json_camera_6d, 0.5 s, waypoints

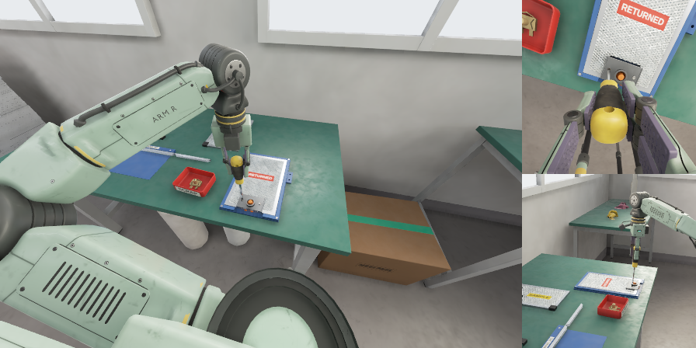R -65 -17 487, 0 68 73, 100 -5 5, 31. Base. Head 13 47. Camera 530, 0 -68 -73
{"arm": {"position": [-0.065, -0.017, 0.487], "rotation": [-0.071, -0.731, 0.679, 0.997, -0.050, 0.050], "gripper": 0.031}, "base": [0.000, 0.000, 0.000], "head": [0.231, 0.818]}

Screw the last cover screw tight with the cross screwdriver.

{"arm": {"position": [-0.065, -0.018, 0.486], "rotation": [0.033, -0.732, 0.680, 0.999, 0.026, -0.021], "gripper": 0.022}, "base": [0.000, 0.000, 0.000], "head": [0.232, 0.818]}
